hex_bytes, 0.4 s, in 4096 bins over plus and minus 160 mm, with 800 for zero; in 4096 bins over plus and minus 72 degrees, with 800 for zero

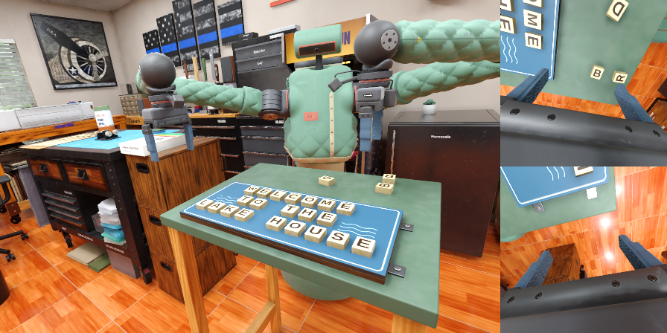R -227 150 680, 0 100 0, -59 0 -81, 110. L 274 148 591, 0 100 0, 58 0 81, 110. Base. Camera 297, -3 30 95, 100 10 0

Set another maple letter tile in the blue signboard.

done
